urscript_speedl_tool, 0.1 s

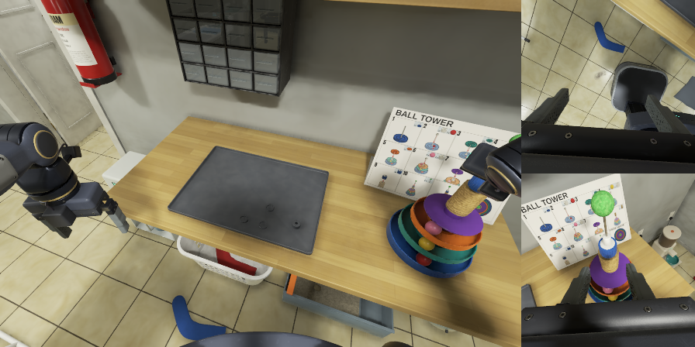R 448 324 312, 58 64 50, 66 0 -75, 50. L -355 441 273, 0 100 0, 100 0 10, 110. Base. Head 0 45. Camera 691, 0 71 71, 100 0 0

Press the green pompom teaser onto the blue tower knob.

halt
